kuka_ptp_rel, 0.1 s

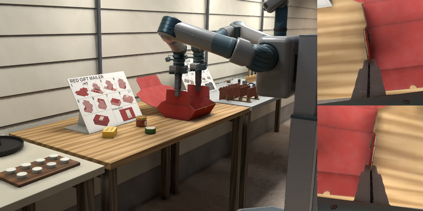R joints 109 27 -113 107 -78 75 -104, 572 -119 145, 0 -5 -100, -2 -100 5, 2. L joints 112 26 -117 106 -76 71 -108, 577 115 146, 0 4 -100, -2 -100 -4, 2. Torso joints 691. Base. Camera -546 1949 534, 55 -81 -21, -83 -57 0

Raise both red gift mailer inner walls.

R: PTP_REL {A1 -0.08, A2 0.44, A3 -1.23, A4 0.17, A5 -0.95, A6 1.00, A7 -0.31}
R: GRIP(0.2)
L: PTP_REL {A1 0.28, A2 -0.02, A3 -1.75, A4 0.10, A5 -0.92, A6 0.62, A7 -0.18}
L: GRIP(0.4)
